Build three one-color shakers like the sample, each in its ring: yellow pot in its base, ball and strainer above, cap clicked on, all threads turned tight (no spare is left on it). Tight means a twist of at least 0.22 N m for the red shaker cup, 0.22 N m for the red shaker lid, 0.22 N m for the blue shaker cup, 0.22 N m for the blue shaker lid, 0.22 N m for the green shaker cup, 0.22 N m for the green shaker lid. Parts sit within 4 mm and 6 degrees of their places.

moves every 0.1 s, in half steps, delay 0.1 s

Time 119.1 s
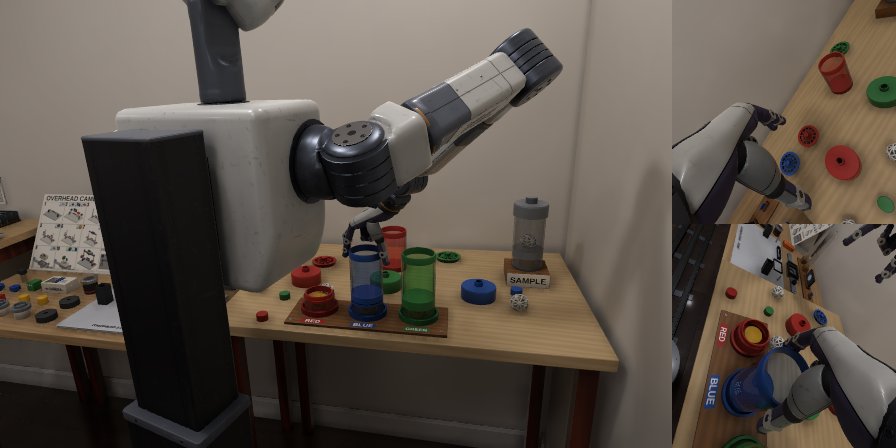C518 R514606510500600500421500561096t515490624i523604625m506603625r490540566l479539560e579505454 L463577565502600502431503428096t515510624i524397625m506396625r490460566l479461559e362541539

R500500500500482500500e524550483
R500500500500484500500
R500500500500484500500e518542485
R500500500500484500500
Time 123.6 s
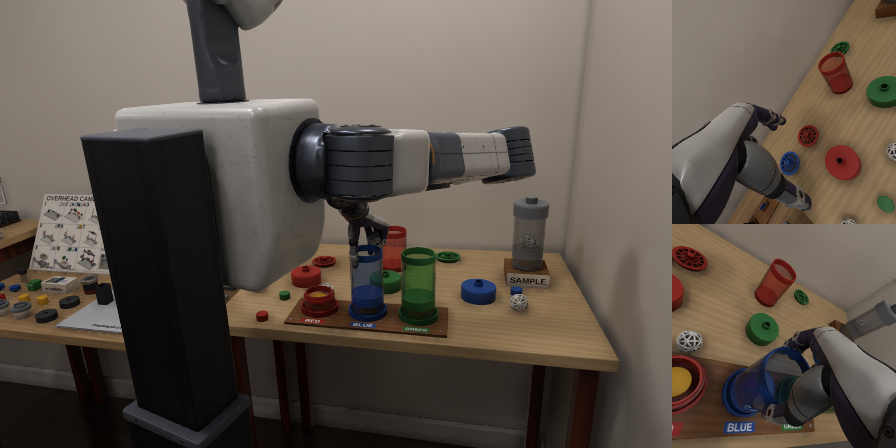C518 R513606510499600501564500577071t515505624i524590625m507592625r490542556l478541551e576543466 L463578565502600502431503428096t515510624i524397625m506396625r490460566l479461559e362541539

R499510496497604499500e428450578
R499510496497574499500e448458551
R499510496497534499500e476484522
Re492498507 Le500504500
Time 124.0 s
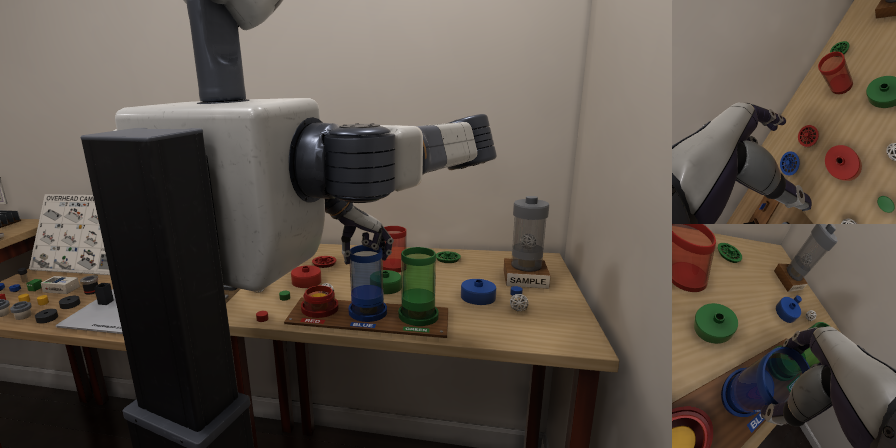C518 R513606511500600501598500522071t516505624i524590625m507592625r490542556l478541551e563536481 L463578565502600502431503428096t515510624i524397625m506396625r490460566l479461559e362541539

hold
hold
hold
R499506496t501521499i498489500m500489499e499492503
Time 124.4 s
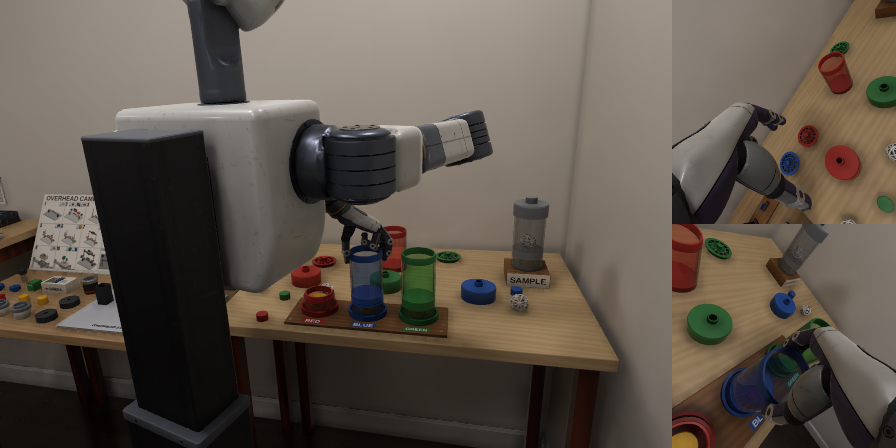C518 R513606510500600501598500518071t516505624i525590625m507592625r490542556l478541551e562535481 L463577565502600502431503428096t515510624i524397625m506396625r490460566l479461559e362541539

R500500496t500503500i500498500m500498500e497484503
Rt500498500i500502500m500502500
Rt500497500i500504500m500504500
Rt500491500i500508500m500507500r500499501l500499501
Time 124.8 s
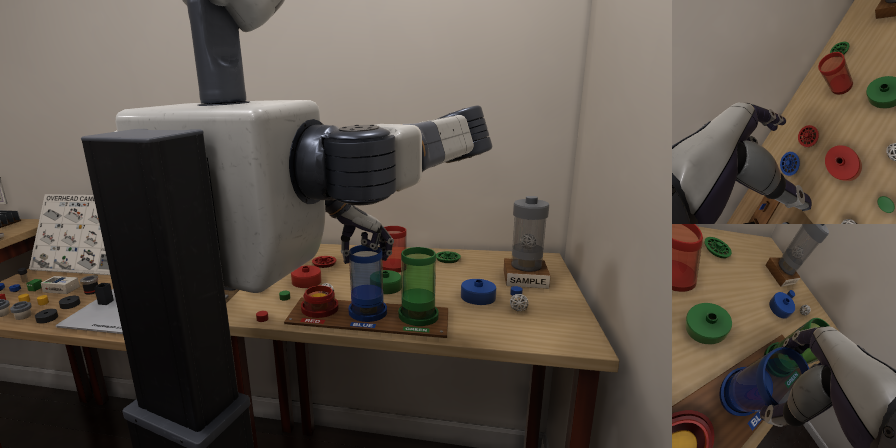C518 R513606510500600500598500518075t516503624i525592625m507593625r490542556l478541551e562533482 L463577565502600502431503428096t515510624i524397625m506396625r490460566l479461559e362541539

R500500500t499487499i499510500m500513500r500497503l501498503
Rt499490499m500507500r500499506l500499505e499492503
R500498500500494500500t499496499r500500505e498482501
R500500500500460500500r500499503l500500502e510468492
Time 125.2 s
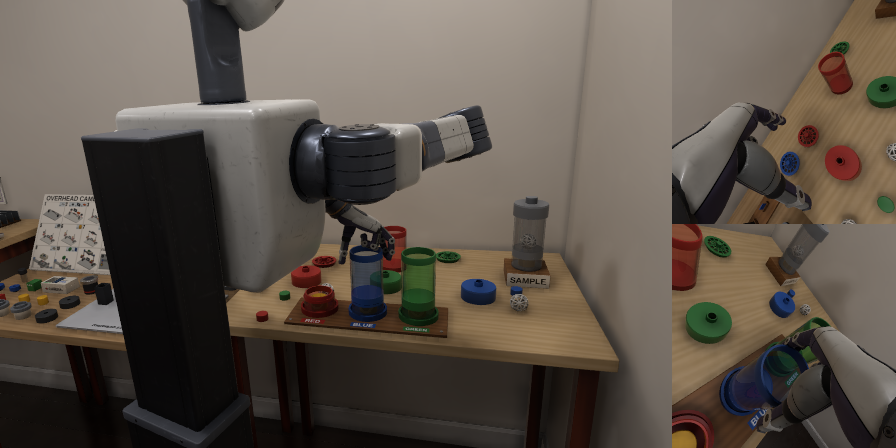C518 R513606510500600500598500518096t515490624i524603625m507604625r490540560l478539554e562533482 L463577565502600502431503428096t515510624i524397625m506396625r490460566l479461559e362541539

R500500500500422500500t500501500r500500502l501500502
R501498497500400500500r500500502
R502502495500394500500r500500502l500500502
R501500497500394500500r500500502l500500502
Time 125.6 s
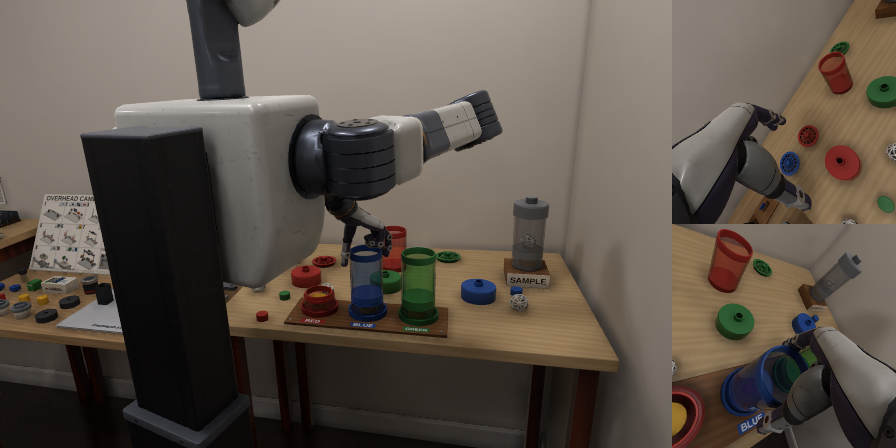C518 R513606510500600500581500559096t515491624i524603625m507604625r490540564l479540557e566526478 L463578565502600502431503428096t515510624i524397625m506396625r490460566l479461559e362540539

R500500500500394500500r500500502
R499500498501396502500
R501500497501394502500
R501500497501394502500
